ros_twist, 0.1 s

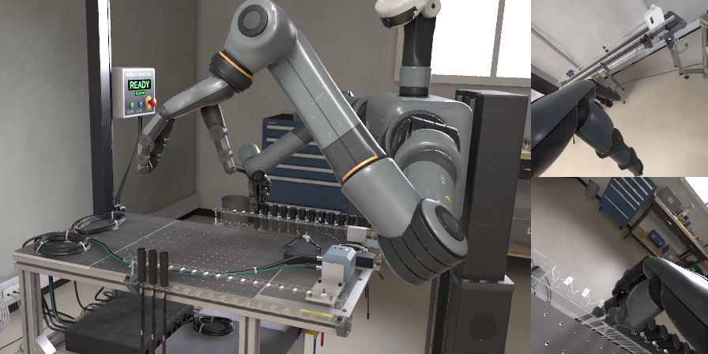R 404 -704 56, -4 1 -100, -32 -95 0, 17, tips 16 28 123, 25 62 125, 6 61 125, -14 43 56. L 462 393 414, 0 0 -100, -100 0 0, 96, tips 17 13 122, 29 -106 123, 6 -107 125, -18 -107 121. Base. Camera 328 1175 570, 3 -98 -21, -100 -3 3

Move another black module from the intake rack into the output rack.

right_twist: {linear: {x: 0.000, y: 0.000, z: 0.000}, angular: {x: 0.00, y: 0.00, z: 0.00}}
right_gripper: {position: 0.003}
right_thumb: {thumb_x: -0.005, thumb_y: -0.041, thumb_z: 0.018}
right_index: {index_x: 0.000, index_y: 0.016, index_z: 0.006}
right_middle: {middle_x: 0.000, middle_y: 0.016, middle_z: 0.006}
right_ring: {ring_x: 0.000, ring_y: 0.000, ring_z: 0.000}
left_twist: {linear: {x: 0.000, y: 0.000, z: 0.000}, angular: {x: 0.00, y: 0.00, z: 0.00}}
left_gripper: {position: 0.096}
left_thumb: {thumb_x: 0.000, thumb_y: 0.000, thumb_z: 0.000}
left_index: {index_x: 0.000, index_y: 0.000, index_z: 0.000}
left_middle: {middle_x: 0.000, middle_y: 0.000, middle_z: 0.000}
left_ring: {ring_x: 0.000, ring_y: 0.000, ring_z: 0.000}
cmd_vel: {linear: {x: 0.000, y: 0.000}, angular: {z: 0.00}}
